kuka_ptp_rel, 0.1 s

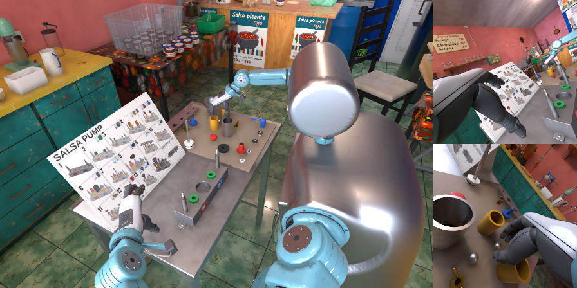R joints 83 80 -78 90 94 -48 -11, 541 -467 37, 0 0 -100, 95 31 0, 32, tips 15 23 125, 21 70 126, 4 71 125. L joints 62 78 -51 120 126 -28 -25, 488 193 176, 15 -62 -77, -64 53 -56, 96, tips 15 12 123, 21 -106 124, 4 -106 125. Torso joints 225. Base. Camera 153 509 730, 30 -71 -63, -93 -36 -3

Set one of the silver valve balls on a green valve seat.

R: PTP_REL {A1 1.20, A2 -0.07, A3 -2.08, A4 -0.15, A5 0.29, A6 0.88, A7 -0.14}
R: GRIP(21.8)
R: SET_thumb({thumb_x 0.0, thumb_y 1.5, thumb_z 0.0})
R: SET_index({index_x 0.0, index_y -1.5, index_z 0.0})
R: SET_middle({middle_x 0.0, middle_y -1.2, middle_z 0.0})
L: PTP_REL {A1 -0.06, A2 0.01, A3 0.00, A4 -0.01, A5 0.04, A6 0.02, A7 -0.08}
